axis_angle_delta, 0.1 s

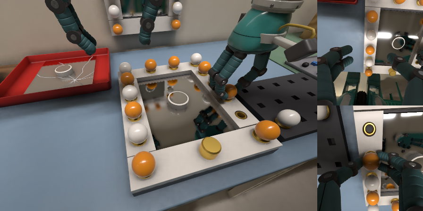R 390 -205 57, 1 2 -100, -11 99 2, 22, tips 0 -20 144, 12 20 145, -12 20 146. L 404 14 172, 1 0 -100, 12 -99 0, 64, tips 0 41 145, 12 -40 146, -12 -40 146. Base. Head -9 46. Camera 185 -13 244, 69 -11 -71, -16 -99 0

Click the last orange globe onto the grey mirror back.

right position: 0.0 -0.1 -1.6; rotation: -0.26 0.96 -0.10 0.3; gripper: 0.7; thumb: 0.0 2.8 -1.3; index: 0.0 -2.3 -0.9; middle: 0.0 -2.3 -0.9
left position: 0.2 0.0 -0.1; rotation: -0.70 0.70 0.16 0.1; gripper: 6.4; thumb: 0.0 0.0 0.0; index: 0.0 -0.1 0.0; middle: 0.0 -0.1 0.0
base: 0.0 0.0 0.0
